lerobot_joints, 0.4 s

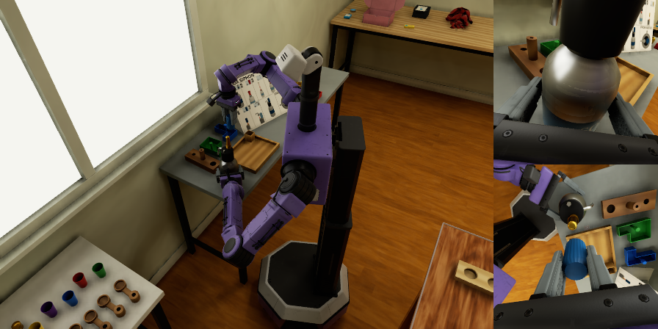R joints 117 51 95 119 -15 -131 -122, 376 -154 362, 0 0 -100, 88 -48 0, 33. L joints 48 38 92 115 8 11 37, 394 -111 101, 28 -92 -26, -96 -29 0, 94. Torso joints 768. Base. Camera 74 1067 1253, 14 -72 -68, -99 -15 -5
{"right_j1.pos": 116.5, "right_j2.pos": 50.8, "right_j3.pos": 95.3, "right_j4.pos": 118.9, "right_j5.pos": -14.5, "right_j6.pos": -130.9, "right_j7.pos": -121.6, "right_grip.pos": 35, "left_j1.pos": 47.5, "left_j2.pos": 38.0, "left_j3.pos": 91.8, "left_j4.pos": 115.2, "left_j5.pos": 7.6, "left_j6.pos": 11.3, "left_j7.pos": 37.2, "left_grip.pos": 100, "t1.pos": 767.8, "forward.pos": 0.0, "left.pos": 0.0, "turn_left.pos": 0.0}

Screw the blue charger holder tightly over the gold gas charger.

{"right_j1.pos": 116.5, "right_j2.pos": 50.8, "right_j3.pos": 95.3, "right_j4.pos": 118.8, "right_j5.pos": -14.5, "right_j6.pos": -130.9, "right_j7.pos": -121.6, "right_grip.pos": 0, "left_j1.pos": 47.0, "left_j2.pos": 37.6, "left_j3.pos": 92.1, "left_j4.pos": 115.0, "left_j5.pos": 7.0, "left_j6.pos": 11.6, "left_j7.pos": 36.9, "left_grip.pos": 86, "t1.pos": 767.8, "forward.pos": -0.1, "left.pos": 0.0, "turn_left.pos": 0.0}
